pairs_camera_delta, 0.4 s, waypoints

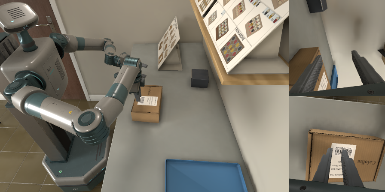R -32 8 1031, 8 57 82, 14 -82 55, 22. L 2 -159 1159, 90 36 -25, 8 -70 -71, 70. Base. Camera 845, -5 -72 -69

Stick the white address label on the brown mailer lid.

R: position x=-28 y=+15 z=-85 rotation rx=-0.2 ry=+0.0 rz=+0.2 grip=+52 | L: position x=+0 y=+1 z=-1 rotation rx=+0.1 ry=+0.0 rz=+0.0 | base forward=+0 left=+0 turn_left=+0.0
